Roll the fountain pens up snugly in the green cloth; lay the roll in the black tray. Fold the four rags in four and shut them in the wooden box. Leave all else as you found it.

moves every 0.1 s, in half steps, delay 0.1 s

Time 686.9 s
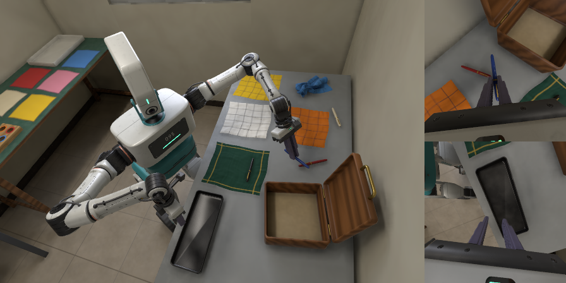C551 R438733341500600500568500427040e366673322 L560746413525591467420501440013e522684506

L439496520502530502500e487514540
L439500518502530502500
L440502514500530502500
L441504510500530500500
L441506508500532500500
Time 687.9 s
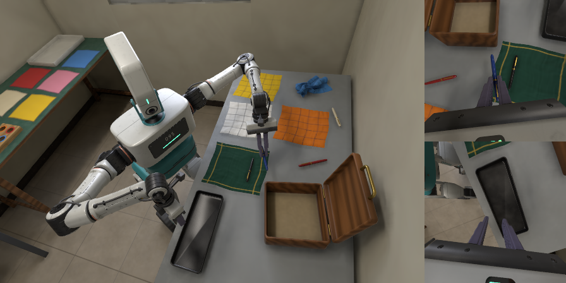C551 R438733341500600500568500427040e366673322 L526749419502591459400500494013e517693521

L446520497500528502500
L450518495500524502500
L454518494500522500500e504494493
L460516494500520500500e504490491
L468514495500516500500
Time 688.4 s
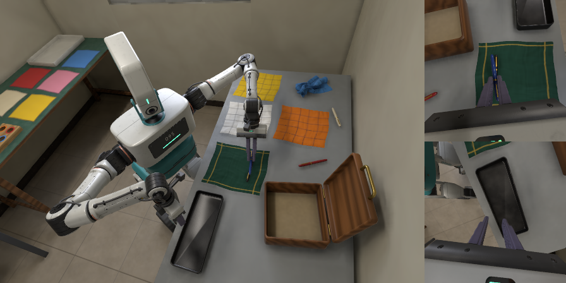C551 R438733341500600500568500427040e366673322 L512754417493591460402500518013e518693520

L472514496500514500500
L478512495500510500500
L484508497500508502500
hold
L498500500
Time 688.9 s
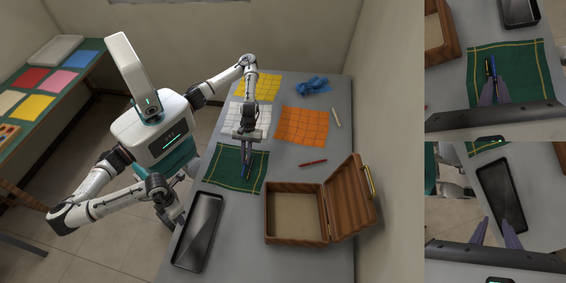C551 R438733341500600500568500427040e366673322 L506757416488591461404500529013e519692518

hold
hold
L500506500
L500512498
L500516498
L500520500
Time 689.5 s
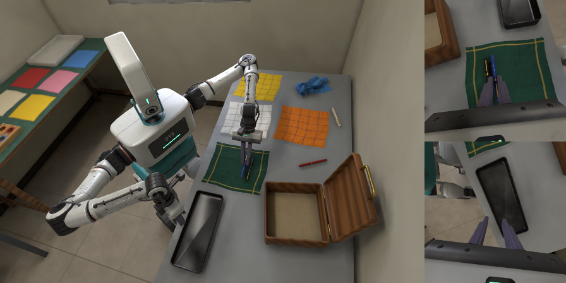C551 R438733341500600500568500427040e366673322 L506759416488591461404499529013e519692517

L498522500500498498500
L498520500
L500516500
L500514500500500500504
L500508498
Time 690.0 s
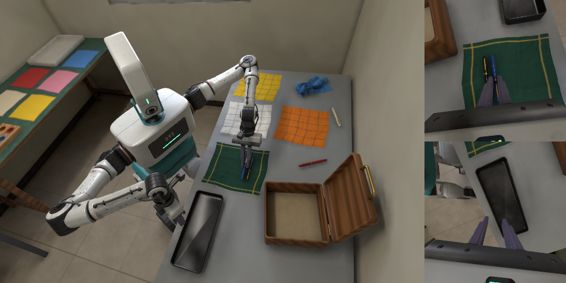C551 R438733341500600500568500427040e366673322 L506764416489591461404500528013e520693517

hold
hold
hold
hold
hold
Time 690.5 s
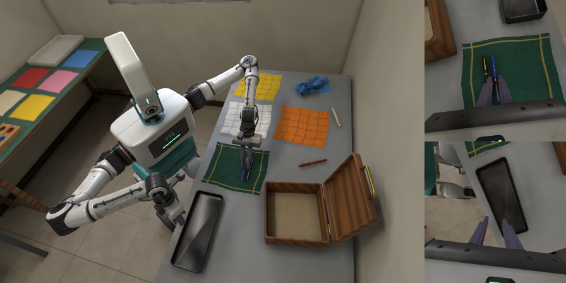C551 R438733341500600500568500427040e366673322 L506764416489591461404500528017e520694516

hold
L500490502
L500478502
L500470500
L502468502
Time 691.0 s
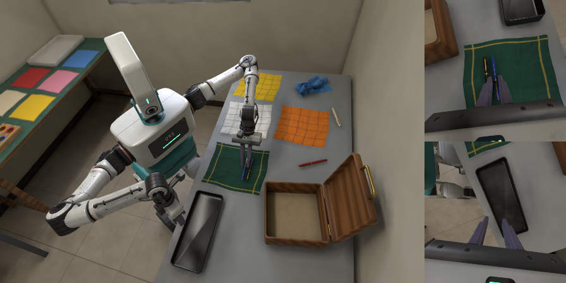C551 R438733341500600500568500427040e366673322 L506761416489591461404500528017e520693517

L503474503500496500500
L503482503502490500500
L503486503502486502500
L507488504504482501503
L513488505504478501500e498490500
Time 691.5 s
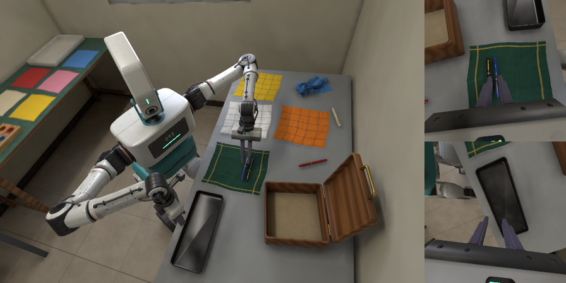C551 R438733341500600500568500427040e366673322 L507755417491592461402499520017e519692518

L518488504504476501504e498488502
L523488505504474501500e498490502
L530490504504472501500
L536490504504470501500
L540488504504470501503
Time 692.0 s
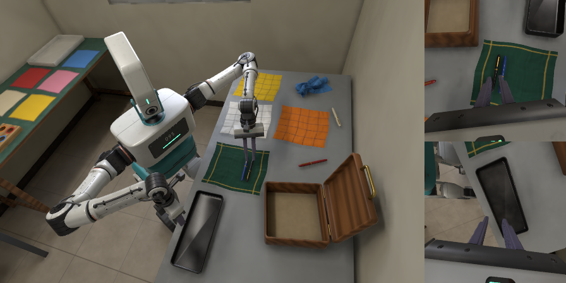C551 R438733341500600500568500427040e366673322 L513752418500593463400498495021e518690518

L542490503504470501500
L547492502504470501500
L547494502504470501500
L549496502506470499503
L549496502506470499500
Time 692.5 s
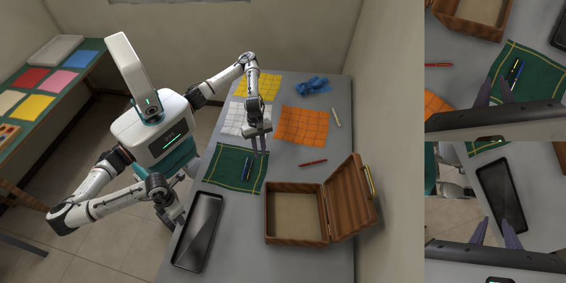C551 R438733341500600500568500427040e366673322 L525750419509594468406498467027e519688516

L549496500504470501500
L549496500504470501500e504482482
L547498500504470501503e504482480
L545498499504470499500e505484478
L543500499504468501500
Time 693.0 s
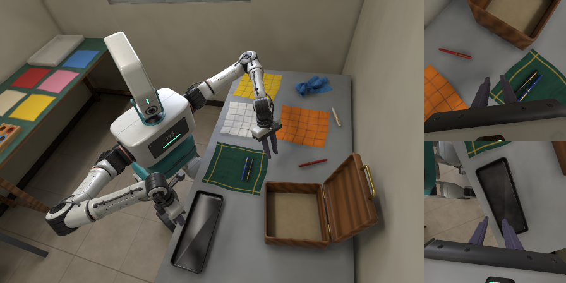C551 R438733341500600500568500427040e366673322 L539749419516596476419499441030e521684511

L541500499502468500500
L539502498502470502500
L542502497502470502500
L542502497501470504500
L540504496501470504500
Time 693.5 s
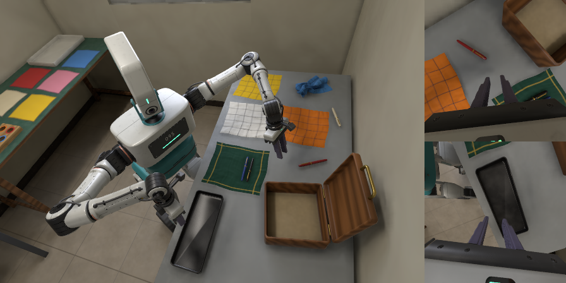C551 R438733341500600500568500427040e366673322 L550749419520597484440499420030e522681504

L540504496502470502500
L540506496502470502500e502486470
L542508497502470502500e503488468
L542506495502470502500
L542508497501470504500
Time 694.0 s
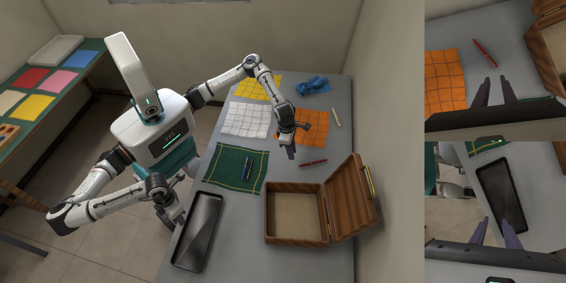C551 R438733341500600500568500427040e366673322 L561751418520598491466498406030e524679496

L542510495501470504500
L540510494502472502500
L538510494502474502500e507514469
L536510495500476502500e509518469
L532510494500478502500e506516471
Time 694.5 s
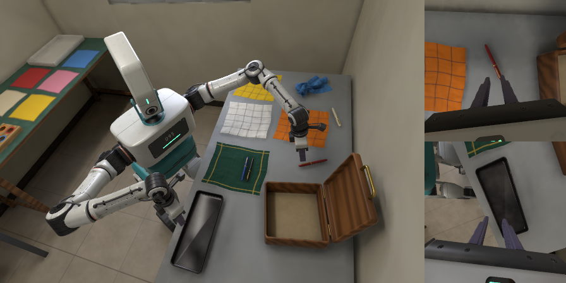C551 R438733341500600500568500427040e366673322 L572754417517598497492499400030e526681486

L528508494502480500500e503508468
L526508495502482500500
L523508497500484500500
L519508496500486502500
L515506495500488502500
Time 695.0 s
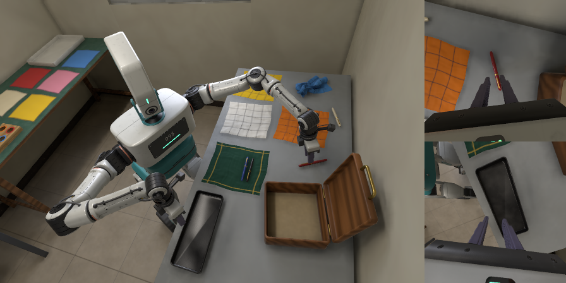C551 R438733341500600500568500427040e366673322 L580756416516599501510499401030e527684478

L513504497500490500500
L511504498500494500500
L506502499
hold
hold
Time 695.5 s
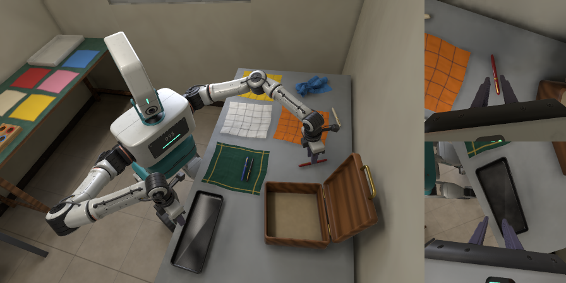C551 R438733341500600500568500427040e366673322 L582757415514599502516500401030e527685474

L502506500
L502512500500498500500
L502520500
L504522499500498500497
L504524499
L504524499500500498496
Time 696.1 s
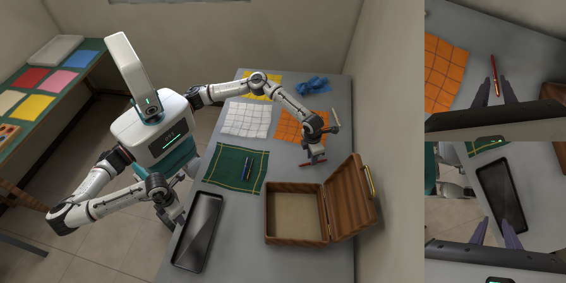C551 R438733341500600500568500427040e366673322 L583761415514599502518500402030e528687473

L504520501
L502516500500500500500
hold
hold
L500500500500500500496
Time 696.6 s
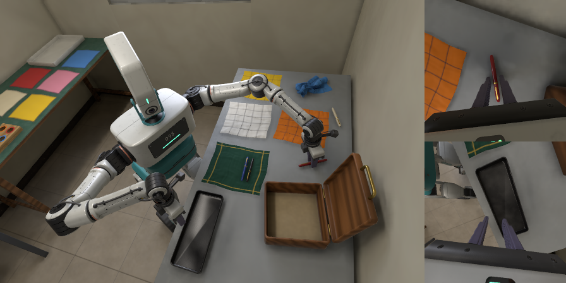C551 R438733341500600500568500427040e366673322 L584766415515599503518500402026e528689472

L500500500
L500500500500500500496
hold
L500500500500500500496
hold
